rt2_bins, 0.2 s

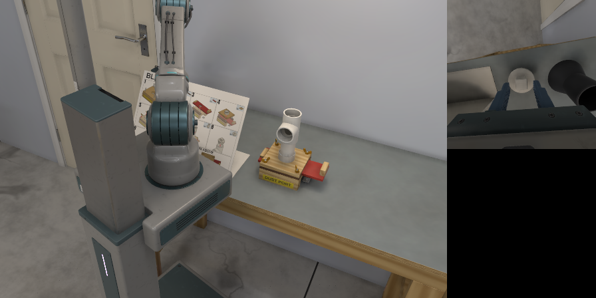R 435 413 56, -1 1 -100, 98 18 -1, 44. Base. Camera -551 -699 944, 61 52 -59, 66 -75 2

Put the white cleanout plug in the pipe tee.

0 128 129 118 128 128 128 153 128 128 128
